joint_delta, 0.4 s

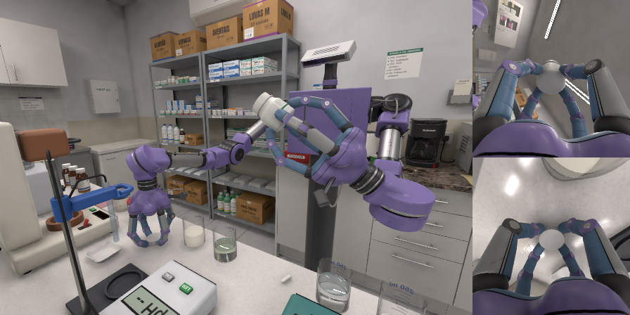R joints 58 14 42 52 -126 42, 755 -421 19, 0 0 -100, 99 -14 0, 46, tips 0 -31 178, 33 0 179, 0 34 178, -34 0 179. L joints 42 -3 69 -86 86 -28, 717 7 414, 8 -81 57, 94 25 23, 52, tips 0 36 178, 36 0 178, 0 -36 178, -35 0 178. Camera 1162 152 446, -84 -50 -24, -50 86 -3

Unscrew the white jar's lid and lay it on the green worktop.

R496500497494512497485t500522489i467502481m501467482r534500482 L501500498500500499485t500477488i467500483m500531484r530500484
